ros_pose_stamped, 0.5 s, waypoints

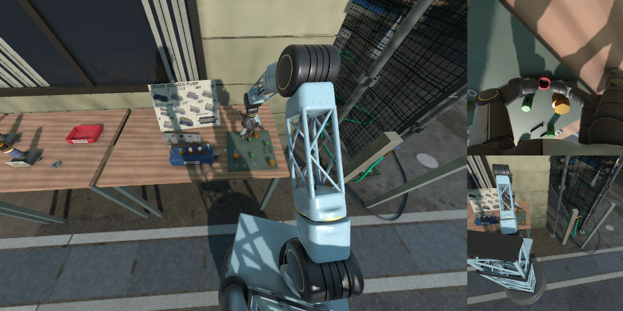R 740 289 835, 0 0 -100, 84 -55 0, 19, tips 0 -24 158, 30 116 164, 0 18 160, -30 116 164. Base. Camera 10 220 1626, 56 13 -82, 23 -97 0
pose: {position: {x: 0.7400, y: 0.2894, z: 0.8347}, orientation: {x: -0.880, y: -0.476, z: 0.001, w: 0.002}}
gripper: {position: 0.0191}
thumb: {thumb_x: 0.0000, thumb_y: -0.0241, thumb_z: 0.1583}
index: {index_x: 0.0303, index_y: 0.1160, index_z: 0.1641}
middle: {middle_x: 0.0000, middle_y: 0.0183, middle_z: 0.1600}
ring: {ring_x: -0.0303, ring_y: 0.1160, ring_z: 0.1636}
base: {forward: 0.0000, left: 0.0000, turn_left: 0.000}

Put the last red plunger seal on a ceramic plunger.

pose: {position: {x: 0.7244, y: 0.3092, z: 0.8835}, orientation: {x: -0.876, y: -0.481, z: 0.001, w: 0.002}}
gripper: {position: 0.0039}
thumb: {thumb_x: 0.0000, thumb_y: -0.0112, thumb_z: 0.1523}
index: {index_x: 0.0303, index_y: 0.1005, index_z: 0.1743}
middle: {middle_x: 0.0000, middle_y: 0.0012, middle_z: 0.1510}
ring: {ring_x: -0.0303, ring_y: 0.1008, ring_z: 0.1736}
